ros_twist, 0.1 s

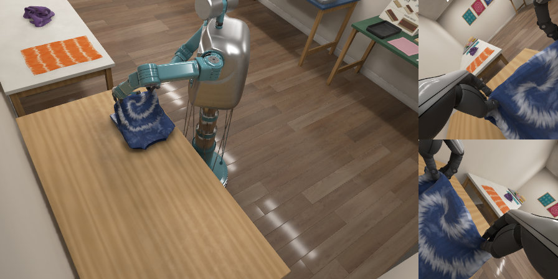R 377 19 216, 9 -6 -99, 86 -50 11, 1, tips 14 41 123, 20 56 125, 3 57 125. L 530 161 216, 7 -8 -99, -64 76 -10, 0, tips 22 -42 123, 23 -58 125, 3 -54 124. Base. Camera 35 1504 1504, -3 -67 -75, -99 -9 12

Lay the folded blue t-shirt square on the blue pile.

right_twist: {linear: {x: 0.001, y: 0.001, z: -0.050}, angular: {x: 0.00, y: 0.00, z: 0.00}}
right_gripper: {position: 0.000}
right_thumb: {thumb_x: 0.000, thumb_y: 0.000, thumb_z: 0.000}
right_index: {index_x: 0.000, index_y: 0.000, index_z: 0.000}
right_middle: {middle_x: 0.000, middle_y: 0.000, middle_z: 0.000}
left_twist: {linear: {x: -0.001, y: 0.000, z: -0.050}, angular: {x: 0.00, y: 0.00, z: 0.00}}
left_gripper: {position: 0.000}
left_thumb: {thumb_x: 0.000, thumb_y: 0.000, thumb_z: 0.000}
left_index: {index_x: 0.000, index_y: 0.000, index_z: 0.000}
left_middle: {middle_x: 0.000, middle_y: 0.000, middle_z: 0.000}
cmd_vel: {linear: {x: 0.000, y: 0.000}, angular: {z: 0.00}}
